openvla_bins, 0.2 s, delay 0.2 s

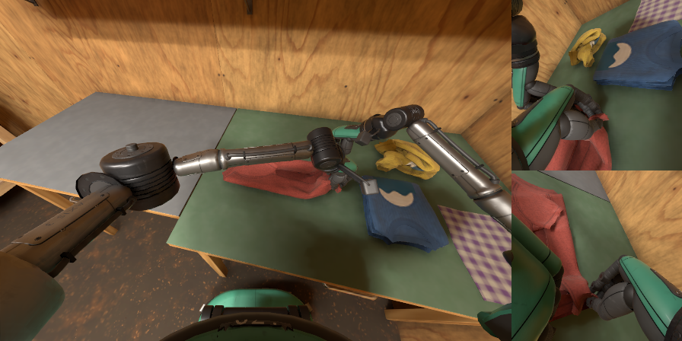R 267 -52 587, 2 65 76, -56 -62 55, 0, tips 15 32 124, 22 48 125, 3 46 125, -13 47 122, -28 48 109. L 234 48 506, 3 65 76, -85 42 -32, 3, tips 14 -48 123, 21 -64 126, 4 -69 124, -12 -62 122, -28 -64 109. Base. Head 0 43. Camera 1292, 0 -64 -77

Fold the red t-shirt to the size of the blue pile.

126 126 126 128 129 127 0 128 128 128 128 128 128 128 128 128 128 128 128 128 128 128 126 126 126 127 129 128 0 128 128 128 128 128 128 128 128 128 128 128 128 128 128 128 128 128 128 128 128
